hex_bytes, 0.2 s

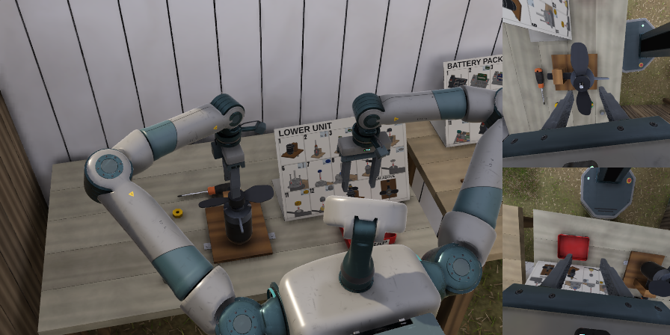R 258 1180 1124, 0 100 0, -98 0 -17, 66. L -90 1178 1131, 0 100 -1, 30 -1 -96, 60. Camera 2287, -2 70 71, 100 3 0

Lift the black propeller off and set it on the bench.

7FF7F98028008008007BF8307DB94080A7F781C879
